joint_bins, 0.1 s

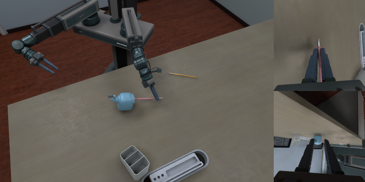R joints 13 80 80 61 -103 -97, 588 -91 114, -3 88 -48, -100 -3 0, 26. L joints 34 17 18 -24 -58 -69, 466 554 42, 24 58 -78, 58 56 59, 7. Torso joints 566. Camera 1070 695 958, -53 -24 -81, -42 91 0

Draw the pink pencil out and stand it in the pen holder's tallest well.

125 124 125 127 133 134 99 127 128 128 124 127 131 0 128
